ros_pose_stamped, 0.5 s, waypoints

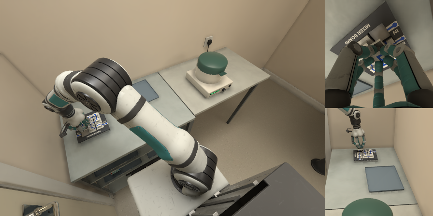R 579 347 87, 14 -2 -99, 99 1 14, 19, tips 0 -19 146, 15 -5 146, 10 14 146, -10 14 146, -17 -6 146. Base. Camera 7 153 790, 52 -29 -80, -49 -87 0
pose: {position: {x: 0.5793, y: 0.3475, z: 0.0867}, orientation: {x: 0.703, y: 0.707, z: 0.044, w: 0.057}}
gripper: {position: 0.0189}
thumb: {thumb_x: 0.0000, thumb_y: -0.0186, thumb_z: 0.1463}
index: {index_x: 0.0154, index_y: -0.0051, index_z: 0.1463}
middle: {middle_x: 0.0098, middle_y: 0.0140, middle_z: 0.1460}
ring: {ring_x: -0.0096, ring_y: 0.0136, ring_z: 0.1458}
little: {little_x: -0.0168, little_y: -0.0056, little_z: 0.1461}
base: {forward: 0.0000, left: 0.0000, turn_left: 0.000}

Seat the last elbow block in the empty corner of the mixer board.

pose: {position: {x: 0.5726, y: 0.3639, z: 0.0699}, orientation: {x: 0.703, y: 0.707, z: 0.046, w: 0.055}}
gripper: {position: 0.0046}
thumb: {thumb_x: 0.0000, thumb_y: -0.0026, thumb_z: 0.1373}
index: {index_x: -0.0056, index_y: -0.0001, index_z: 0.1333}
middle: {middle_x: 0.0038, middle_y: -0.0031, middle_z: 0.1350}
ring: {ring_x: -0.0046, ring_y: -0.0024, ring_z: 0.1368}
little: {little_x: 0.0052, little_y: 0.0004, little_z: 0.1321}
base: {forward: 0.0004, left: -0.0001, turn_left: 0.000}
